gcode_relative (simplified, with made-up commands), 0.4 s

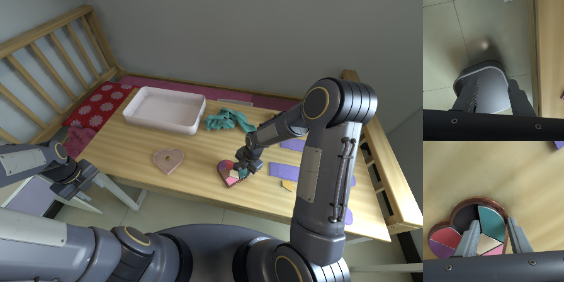R 424 -132 27, -5 8 -100, -75 -66 -1, 40. L 262 418 162, 0 0 -100, 89 -46 0, 43. Base. Camera 47 3 749, 60 2 -80, 3 -100 0

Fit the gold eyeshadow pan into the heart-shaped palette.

T1 G91 G1 X-0.2 Y0.3 Z6.4 A0.0 B0.0 C0.0 S49.7
